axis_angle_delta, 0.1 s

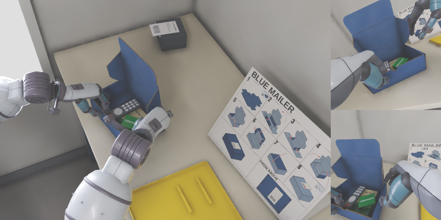R 702 -108 143, 15 57 -81, 99 -1 17, 50, tips 21 23 153, 30 94 154, 5 93 154. L 626 83 60, 22 -18 -96, -97 1 -23, 0, tips 22 -56 151, 29 -73 154, 6 -72 154. Base. Camera 290 -752 1141, 38 51 -77, 80 -60 0

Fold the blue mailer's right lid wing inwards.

right position: 0.2 3.0 -0.4; rotation: -0.72 -0.69 -0.06 3.1; gripper: 4.9; thumb: 0.0 0.0 0.0; index: 0.1 -0.4 0.0; middle: 0.0 0.0 0.0
left position: 0.3 0.0 -1.3; rotation: 0.19 0.98 0.09 0.8; thumb: 0.3 -2.2 -1.0; index: 0.0 1.6 -0.6; middle: 0.0 0.9 -0.4
base: 0.0 0.0 0.0
